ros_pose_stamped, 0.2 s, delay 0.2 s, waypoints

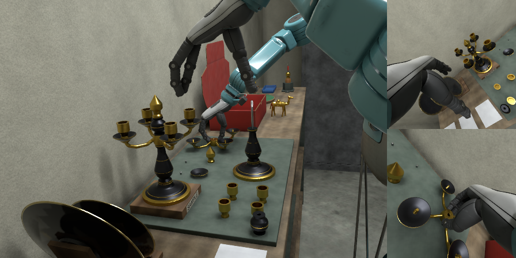R 583 -209 37, 0 0 -100, 98 17 0, 23, tips 15 28 124, 20 66 125, 4 65 125. L 417 298 312, 0 0 -100, -100 0 0, 96, tips 15 12 123, 21 -106 124, 4 -106 125. Camera 268 810 408, 34 -89 -30, -94 -33 -8
right_pose: {position: {x: 0.5827, y: -0.2089, z: 0.0368}, orientation: {x: 0.643, y: 0.766, z: 0.000, w: 0.000}}
right_gripper: {position: 0.0229}
right_thumb: {thumb_x: 0.0152, thumb_y: 0.0276, thumb_z: 0.1240}
right_index: {index_x: 0.0203, index_y: 0.0663, index_z: 0.1249}
right_middle: {middle_x: 0.0040, middle_y: 0.0648, middle_z: 0.1254}
left_pose: {position: {x: 0.4175, y: 0.2979, z: 0.3120}, orientation: {x: -0.707, y: 0.707, z: 0.000, w: 0.000}}
left_gripper: {position: 0.0960}
left_thumb: {thumb_x: 0.0152, thumb_y: 0.0120, thumb_z: 0.1231}
left_index: {index_x: 0.0212, index_y: -0.1057, index_z: 0.1242}
left_middle: {middle_x: 0.0041, middle_y: -0.1062, middle_z: 0.1253}

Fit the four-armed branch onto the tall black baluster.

right_pose: {position: {x: 0.5407, y: -0.1591, z: 0.1065}, orientation: {x: 0.557, y: 0.831, z: 0.000, w: 0.001}}
right_gripper: {position: 0.0068}
right_thumb: {thumb_x: 0.0177, thumb_y: 0.0564, thumb_z: 0.1139}
right_index: {index_x: 0.0202, index_y: 0.0482, index_z: 0.1189}
right_middle: {middle_x: 0.0047, middle_y: 0.0544, middle_z: 0.1211}
left_pose: {position: {x: 0.4182, y: 0.2969, z: 0.3121}, orientation: {x: -0.707, y: 0.707, z: 0.000, w: 0.000}}
